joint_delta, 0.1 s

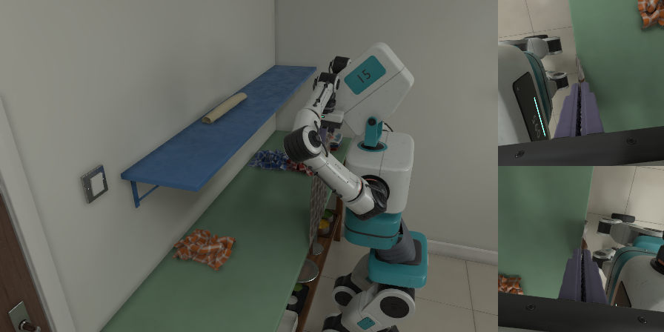R joints 141 45 -77 113 142 -113 -7, 246 -182 401, 9 0 -100, -100 0 -9, 2. L joints 140 26 -77 106 140 -106 2, 245 76 401, 9 0 -100, 100 0 9, 3. Torso joints 294. Base. Camera -15 1346 999, 34 -83 -44, -93 -36 -4

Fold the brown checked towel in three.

R500498499499499499500503 L499502499501499497499503 B500500500
